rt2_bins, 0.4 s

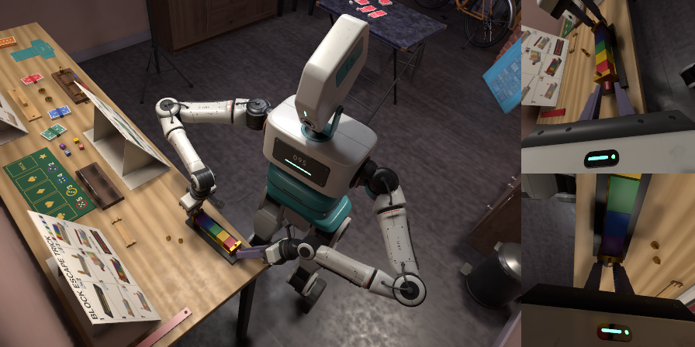R 351 -285 42, -2 -27 -96, 100 -7 0, 23. L 365 -29 46, 30 -74 -61, -86 6 -50, 30. Base. Camera 872 313 1192, -55 -34 -76, -61 79 8

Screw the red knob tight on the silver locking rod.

0 128 128 128 128 128 128 255 121 126 139 128 128 128 196 128 128 128
